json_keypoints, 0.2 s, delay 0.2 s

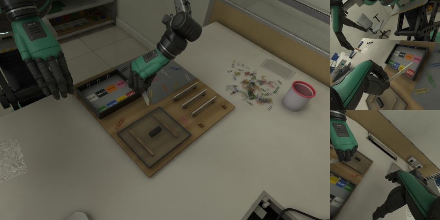R 431 10 206, 0 0 -100, 100 0 0, 96, tips 15 -12 123, 21 106 124, 4 106 125, -13 107 122, -28 104 102. L 500 221 113, 8 -3 -100, 39 92 1, 0, tips 16 -40 124, 21 -54 123, 4 -54 122, -10 -40 66, -21 -39 59. Camera 892 -104 609, -43 49 -75, 64 76 13
{"right": {"points": [431.0, 9.6, 326.5, 372.8, 9.6, 206.5, 488.8, 9.5, 206.4], "thumb": [14.9, -12.0, 123.1], "index": [21.1, 105.6, 124.2], "middle": [3.9, 106.3, 125.3], "ring": [-12.6, 106.7, 121.6], "little": [-28.2, 104.3, 102.2]}, "left": {"points": [490.5, 224.2, 232.2, 504.0, 230.1, 112.7, 496.1, 211.7, 112.5], "thumb": [15.5, -40.0, 123.8], "index": [20.7, -54.5, 122.9], "middle": [4.2, -53.8, 122.0], "ring": [-10.1, -39.8, 65.9], "little": [-21.1, -38.8, 59.4]}}

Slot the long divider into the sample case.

{"right": {"points": [430.8, 9.4, 326.8, 372.8, 9.5, 206.8, 488.8, 9.5, 206.7]}, "left": {"points": [422.2, 176.5, 244.4, 437.2, 168.7, 125.2, 418.4, 161.7, 125.0], "thumb": [16.5, -46.6, 121.7], "index": [21.0, -50.4, 121.7], "middle": [4.4, -50.9, 120.5], "ring": [-10.2, -40.0, 66.2], "little": [-21.2, -38.9, 59.8]}}
